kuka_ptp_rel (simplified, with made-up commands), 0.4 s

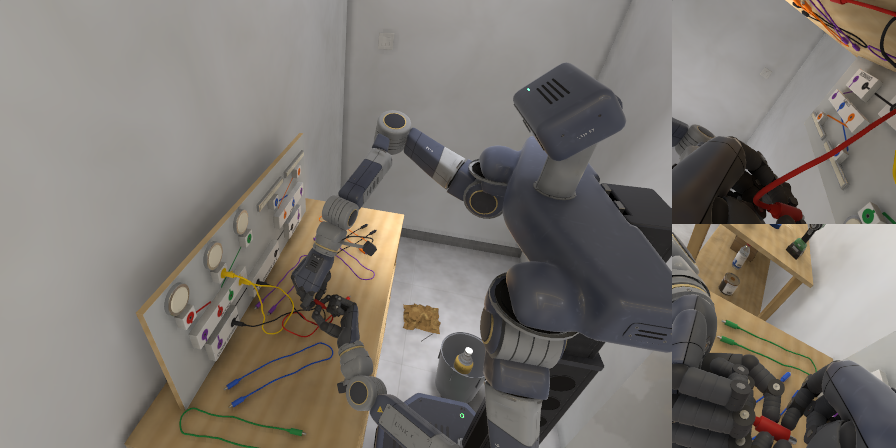R joints 21 104 -107 94 99 -35 1, 467 47 189, 5 -2 -100, 36 93 0, 2, tips 17 35 106, 18 58 108, 6 45 63, -10 43 56, -22 42 51. L joints 90 37 -123 103 -17 33 -53, 457 49 202, 89 -33 31, 34 94 1, 0, tips 18 -35 106, 18 -57 108, 7 -44 66, -10 -40 58, -21 -40 53. Torso joints 635. Base. Camera 302 626 878, 16 -79 -59, -98 -21 2

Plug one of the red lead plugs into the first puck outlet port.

R: PTP_REL {A1 0.49, A2 0.44, A3 1.45, A4 -0.28, A5 1.25, A6 -1.43, A7 -1.06}
R: GRIP(13.6)
R: SET_thumb({thumb_x -0.3, thumb_y -8.7, thumb_z -0.1})
R: SET_index({index_x -1.2, index_y 10.8, index_z -0.6})
R: SET_middle({middle_x 0.0, middle_y -1.0, middle_z 5.1})
R: SET_ring({ring_x 0.4, ring_y -1.5, ring_z 3.9})
R: SET_little({little_x 0.4, little_y -1.2, little_z 1.9})
L: GRIP(0.0)
L: SET_middle({middle_x 0.0, middle_y -1.0, middle_z -1.5})
L: SET_ring({ring_x -1.0, ring_y -0.7, ring_z -0.3})
